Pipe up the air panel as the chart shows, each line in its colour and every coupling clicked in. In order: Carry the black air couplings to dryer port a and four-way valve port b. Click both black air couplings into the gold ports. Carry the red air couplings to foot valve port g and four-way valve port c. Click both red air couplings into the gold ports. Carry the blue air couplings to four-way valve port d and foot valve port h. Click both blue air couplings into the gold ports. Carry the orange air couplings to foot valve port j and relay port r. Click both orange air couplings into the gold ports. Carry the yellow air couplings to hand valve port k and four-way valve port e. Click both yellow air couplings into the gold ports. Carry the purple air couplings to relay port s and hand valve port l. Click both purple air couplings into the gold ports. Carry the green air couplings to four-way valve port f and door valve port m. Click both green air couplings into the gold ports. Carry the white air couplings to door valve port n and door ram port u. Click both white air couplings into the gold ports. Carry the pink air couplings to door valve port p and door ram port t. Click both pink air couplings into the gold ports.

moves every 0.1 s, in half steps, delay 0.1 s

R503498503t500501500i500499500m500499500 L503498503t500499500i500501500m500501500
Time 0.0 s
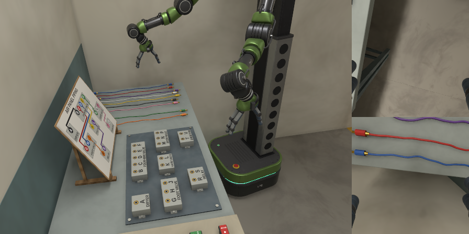C533 R446658678500600500406500465126t500425646i512574647m488574647e509573690 L564658483500600500594500535126t500575645i512426647m488426647e588584552

R506506498498494501500t500509500i500491500m500491500 L488502507500500503500t500491500i500509500m500509500
R514518491496486501500t500512500i500488500m500488500 L467510517495502507500t500488500i500512500m500512500
R524536482491474502500t500511500i500489500m500489500 L439520530495504512500t500489500i500511500m500511500
R534548475490464501500t500510499i500490499m500490499 L414530543491504518500t500489500i500511500m500511500
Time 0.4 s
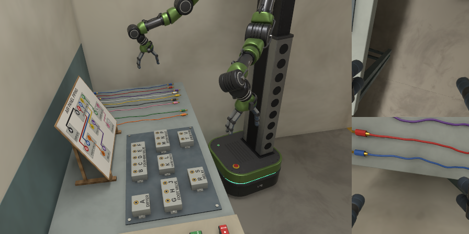C533 R447660677500600499408499461112t500435646i512564647m488564647e510573690 L561659485498600499594502535113t500566646i512436647m488436647e588584552

R542552470489456499500t500511500i500489500m500489500 L397532552491504520500t500489500i500511500m500511500
R546550467489452499500t500511500i500489500m500489500 L389532561490504522500t500489500i500511500m500511500
R550544466489450496500t500512500i500488500m500488500 L391528565491504523500t500489500i500511500m500511500
R552538469488450495500t500511500i500489500m500489500 L390522568491502523500t500489500i500511500m500511500
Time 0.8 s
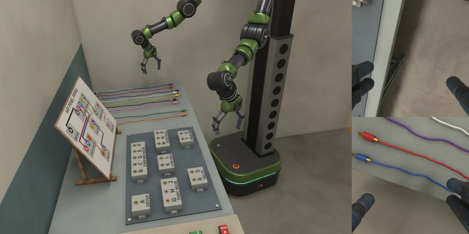C533 R452667673501600494417497444090t500446646i512553647m488553647e514577688 L547664491489599495594512532091t500555646i512447647m488447647e585586557

R555532469491452492500t500511500i500489500m500489500 L393518571494502524500t500489500i500511500m500511500
R557528471491452492500t500511500i500488500m500488500 L394514576494500524500t500489500i500511500m500511500
R557524471491452489500t500512500i500488500m500488500 L396508579495500522500t500489500i500512500m500512500
R558518473493452488500t500512500i500488500m500488500 L400504583495500522500t500488500i500512500m500512500
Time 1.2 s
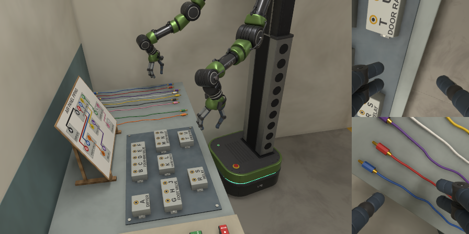C533 R461674667508599489438496422061t500460646i512538647m488538647e520581686 L527668503476597490592526530062t500540646i512461647m488461647e582588564

R559514474494452487500t500512500i500488500m500488500 L402496585495500522500t500488500i500512500m500512500
R560510476494452487500t500513500i500488500m500488500 L405492590496498524500t500487500i500513500m500513500
R562508477494452484500t500507498i500495499m500495499 L408484593496498524500t500497499i500502499m500502499
R562504477494452484500t500522492i500483495m500483495 L412478597498496523500t500485495i500512497m500512497
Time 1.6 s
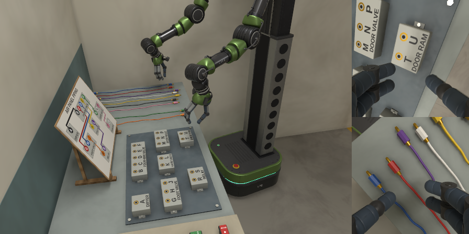C533 R470676662518598489460497408032t500475646i512524647m488524647e526585684 L510668516465593488588538530034t500526646i512475647m488475647e580591572

R562502477496452483500t500504499i500497499m500497499 L417472601498496523500t500495500i500505500m500505500
R561500480496452483500t500518493i500485495m500485495 L423466604500496521500t500486496i500511498m500511498
R560500481496452483500t500494503i500504502m500504502 L429460606502496522500t500474487i500522492m500522492
R560498484496452483500t500509497i500492498m500492498 L435452609502496522500t500495499i500505499m500505499
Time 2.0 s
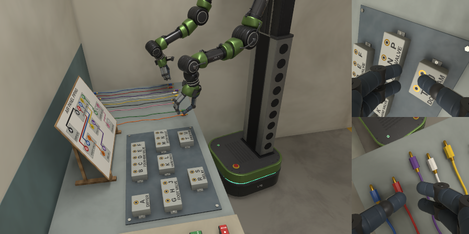C533 R480677659530595493486497401007t500489641i512514644m488514644e531588682 L497663532454588486582548531015t500515643i512483645m488483645e581594579

R554498486497456484500t500489505i500506503m500506503 L445450603503496519500t500510505i500494503m500494503
R546498490498462486500t500492503 L456452591503496516500t500518508
R532498494499474490500 L471462566503498513500
R520498496 L485476538
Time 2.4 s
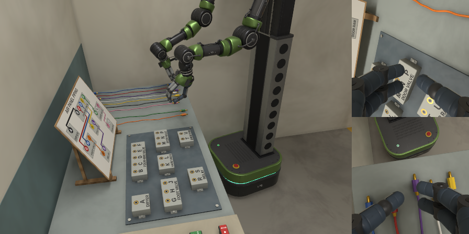C533 R488677656539592500509496401018t500482645i512517646m488517646e536590681 L487656548446583485576555534018t500518645i512483647m488483647e582596586

R509498498499494498500
Li500499500m500499500
hold
R501498502
hold
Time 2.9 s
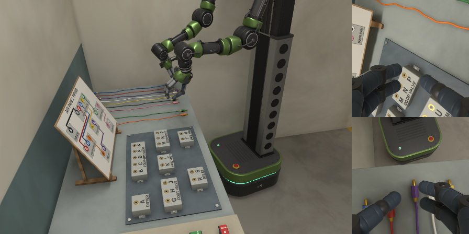C533 R490677656540592501513495401022t500480645i512519646m488519646e538591681 L486654551444582486574557535023t500520645i512481647m488481647e583597588

hold
R503498503 L504498502
R504496505
hold
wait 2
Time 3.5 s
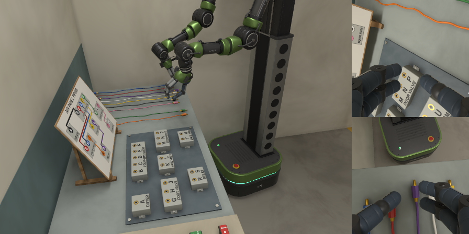C533 R490676656540592501513495401022t500480645i512519646m488519646e538591681 L486654551444582486574557535023t500520645i512481647m488481647e584597588

hold
B501502498
B505507492
B510514483
R500500497 B515521475
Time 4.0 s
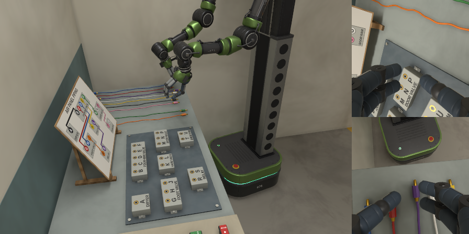C533 R490676657540592500512495401022t500480645i512519646m488519646e538591681 L484653552444581486575557533023t500520645i512481647m488481647e583597587

B519527467
B524534460
B529539452
B533544446
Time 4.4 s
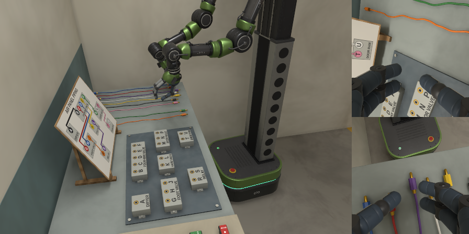C533 R486677655540592496502495400022t500480645i512519646m488519646e536591675 L469654551443582492578557526023t500520645i512481647m488481647e572597578

B536548440
B539552436
B541554432
B543556430
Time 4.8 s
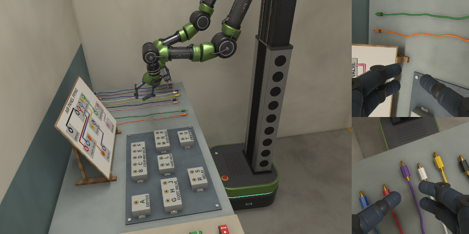C533 R479676653539592489484495401022t500480645i512519646m488519646e532591665 L444654554442582503581557511023t500520645i512481647m488481647e551597563

B544558428
B545559427
B545558427
B544557429
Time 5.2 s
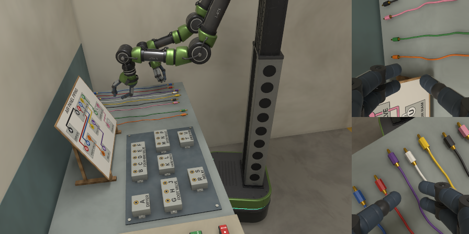C533 R470676653535592481464495407022t500480645i512519646m488519646e525591653 L415654563444582515582557494023t500520645i512481647m488481647e522597550

B542555431
B540553434
B538550438
B534546444
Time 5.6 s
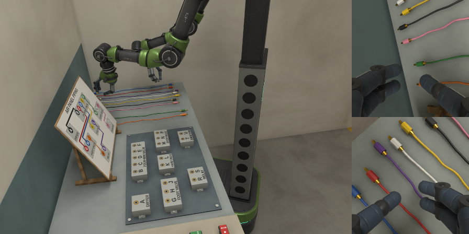C533 R461676655531592475446495416022t500480645i512519646m488519646e515591644 L390654577448582526579557478023t500520645i512481647m488481647e492597543

L504496502 B530541450
B526535457
B521529463
B516523471
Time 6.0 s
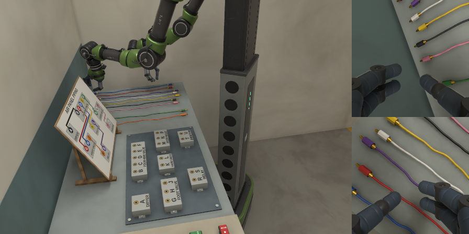C533 R456677657527592471435495424022t500480645i512519646m488519646e508591638 L375654590452582533575557467023t500520645i512481647m488481647e470597542

B511517480
B507510489
hold
hold
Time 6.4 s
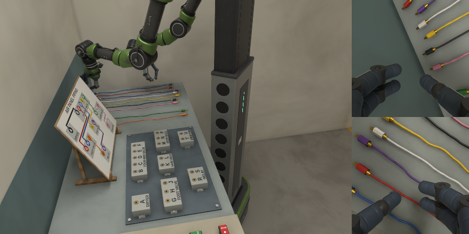C533 R454677658526592469431495428022t500480645i512519646m488519646e504592636 L369654595454582535574557463023t500520645i512481647m488481647e460597543

hold
hold
hold
hold
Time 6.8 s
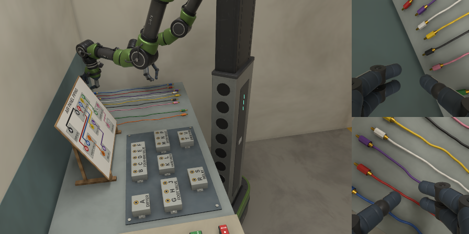C533 R455676658526592469431495428022t500480645i512519646m488519646e504591636 L370653596454582535573557463023t500520645i512481647m488481647e460597543

hold
hold
hold
hold
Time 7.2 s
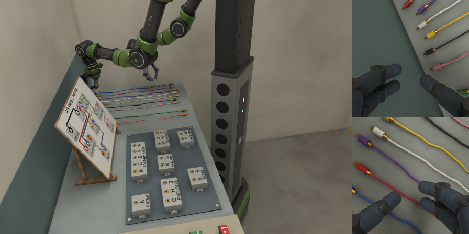C533 R454677658526592469431495428022t500480645i512519646m488519646e504591636 L370654596454582535574557464023t500520645i512481647m488481647e460597543

R503506500e494504502 L503506500e497506503
R502522499e494520502 L502522499e496522501
R502542499e494536502 L500542500e496538501
R502556499e493546504 L502556499e497550503
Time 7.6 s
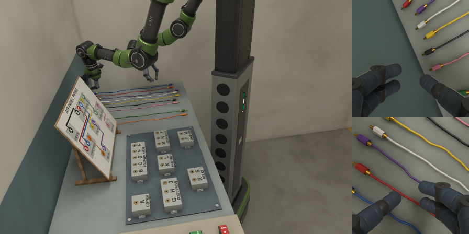C533 R454678658526592469431495428022t500480645i512519646m488519646e504592637 L370656596454582535573557463023t500520645i512481647m488481647e460598543

R500560500e493550504 L502560499e497554503
R501554502e496554501 L503554500e497556503
R503538500e500548500 L503538500e497546503
hold
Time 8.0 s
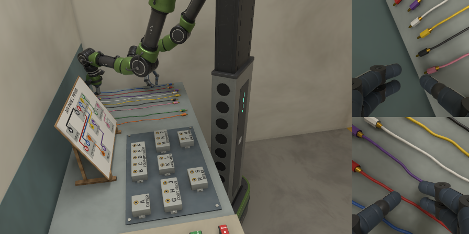C533 R454687658526592469431495428022t500480645i512519646m488519646e503600637 L370664596454582535574557463023t500520645i512481647m488481647e460606543

hold
hold
hold
R507498489497492497500 L495516507509492511500
R515498477493482495500 L487532513519482520500
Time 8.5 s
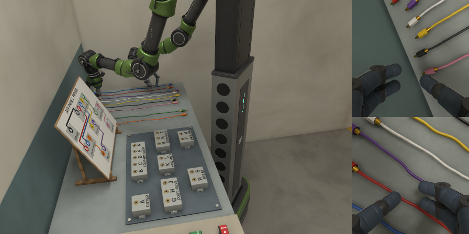C533 R454689658526592469431495428022t500480645i512519646m488519646e504604636 L370666596454582535573557463023t500520645i512481647m488481647e460610543

R525498461491468492500 L484548521533470530500
R533500449487456490500 L481550524541460536500
R542498441483448486500 L486548524549452537500
R547498437483444483500 L491540523552448534500
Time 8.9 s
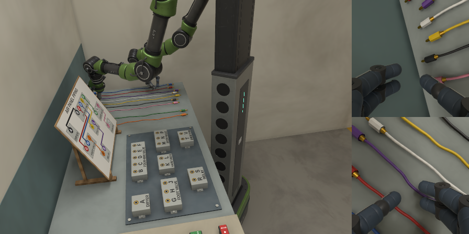C533 R457689654533589469442494419022t500480645i512519646m488519646e506606634 L367672599439570538569570481023t500520645i512481647m488481647e465612540

R554496434481440480500 L497532521557444528500
R559496433479434478500 L498526520558442519500
R566494432478430474500 L501522520557442509500
R571492433477428472500 L500518521557442502500
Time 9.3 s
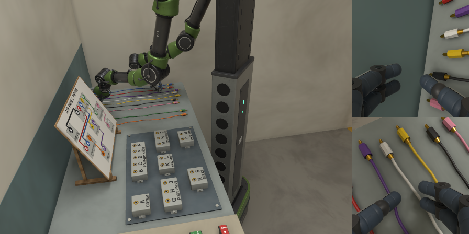C533 R465689643551582474470489405022t500480645i512519646m488519646e511609627 L364678602419547534556580522023t500520645i512481647m488481647e472614538

R573490434478428471500 L498518523555446494500
R574488438479426468500 L492516522551448486500
R574484446480426467500 L485512523549450480500
R574482451480428467500 L477510522545452476500
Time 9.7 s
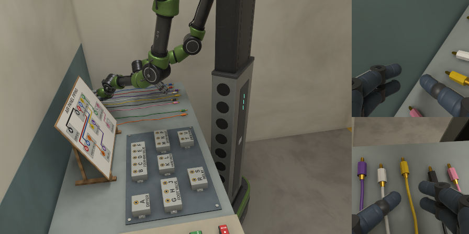C533 R477687633571570490507480402022t500480645i512519646m488519646e519612621 L363681606411540520544567561023t500520645i512481647m488481647e472614539

R565482459484436472500 L474506519539458475500
R554484468487446475500 L473502512532466479500
R539486478492462481500 L478500505523476484500
R527490485494474487500 L484498503515484487500
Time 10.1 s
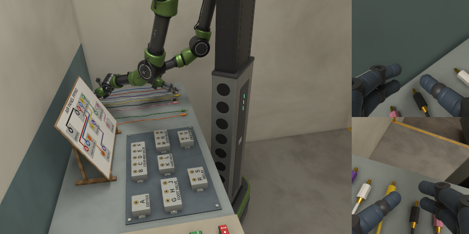C533 R487684627581558513537467413022t500480645i512519646m488519646e528615618 L359683608413549508533545583023t500520645i512481647m488481647e467612544

R516494492 L492498499
hold
R504498499499498498500
hold
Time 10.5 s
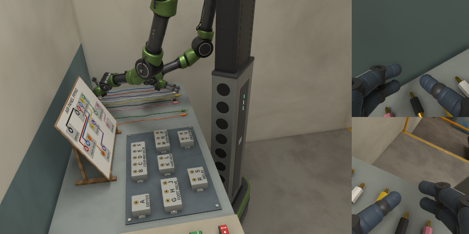C533 R491683625582553521545463419022t500480645i512519646m488519646e531615617 L357683609415553506529538588023t500520645i512481647m488481647e464611545

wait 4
R502500499
hold
hold
R491506495500502500500 L510506497500498500500
R482512491500506500500 L518514493
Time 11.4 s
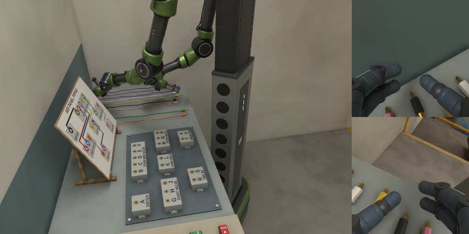C533 R491683625582553521545462419022t500480645i512519646m488519646e531615617 L357683608415553506529538588023t500520645i512481647m488481647e464611545

R473522486500508500500 L525526489500496500500
R469532484501510502500 L527536488
R473544486501508502500 L524544491
R481550490 L516550494501498502500
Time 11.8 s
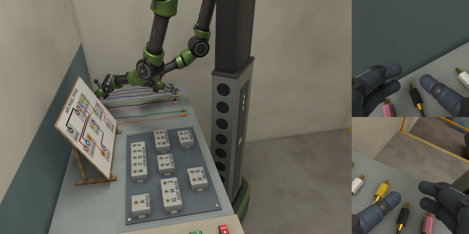C533 R487686623583553518542462417022t500480645i512519646m488519646e525614616 L360686607415553504528538588023t500520645i512481647m488481647e466611544

R492550494498504501500 L509546498
R499544498 L504540499
R501532502 L504528499
R503522500 L503518500
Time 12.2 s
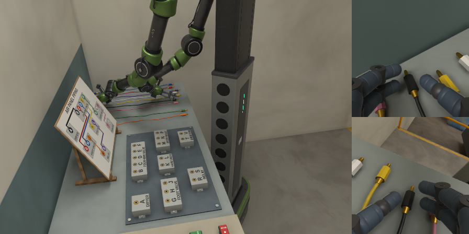C533 R485694622583553516540462416022t500480645i512519646m488519646e516611614 L362694606415553504527537589023t500520645i512481647m488481647e463610547

hold
Rt500498501
Rt500497502
Rt500496502 Lt500503502
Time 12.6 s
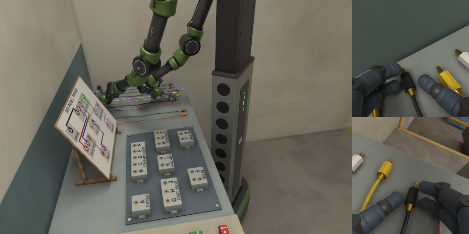C533 R485696622583553516540463416019t500483644i512519646m488519646e514610614 L362695607415552504527537589020t500518644i512481647m488481647e461609548

Rt500495502 Lt500504502
Rt500494502 Lt500505502
Rt500501501i500496500m500496500 L503508495t500497501i500506500m500506500
Rt500502501
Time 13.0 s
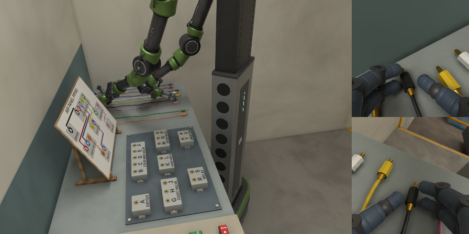C533 R484696622583553516540463416018t500483644i512519646m488519646e513610614 L362696607415552504527537589020t500517645i512481647m488481647e461609548

R505508496i500496500m500496500 Li500506500m500506500
Rt500501501i500496500m500496500 L502508496t500497501i500506500m500506500
Rt500496501i500496500m500495500 L502506496t500502501i500506500m500501500
Ri500496500m500501500 Li500506500m500501499
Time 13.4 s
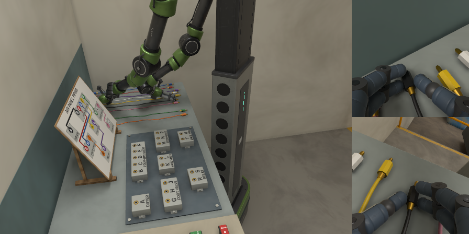C533 R484696622583553516540463416010t500487644i512514646m488515647e513610614 L362696607415552504527537589009t500513645i512487647m488485648e461609548

Ri500495500 Li500506500
Rt500496502i500495500m500501500 Lt500497499i500504498m500507498
Ri500495500 Lt500487495i500510495m500514495
Ri500495500 Lt500478489i500516491m500521491
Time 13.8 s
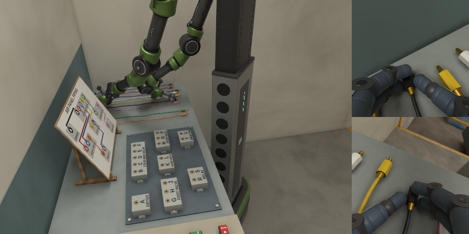C533 R484696622583553516540463416009t500487644i512509647m488516647e514610613 L362696607415552504527537589006t500512645i512494647m488485647e461609548

Rt500501500i500497498m500496498 Lt500477487i500516491m500524489
Rt500510496i500491495m500488495 Lm500525488
Rt500519490i500485491m500481491 Lt500481489m500526488
R504504499500500500500t500520489i500485492m500479491 Lm500525489
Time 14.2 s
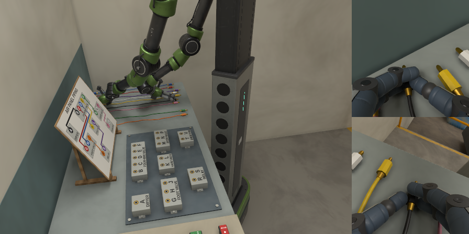C533 R484696622583553516540463416003t500489643i512504645m488515646e514610613 L362696607415552504527537589000t500507642i512502642m488485647e461609549

Rm500478491 Lm500526488
R503502500t500516491
Rt500516492m500478490
Rm500477490
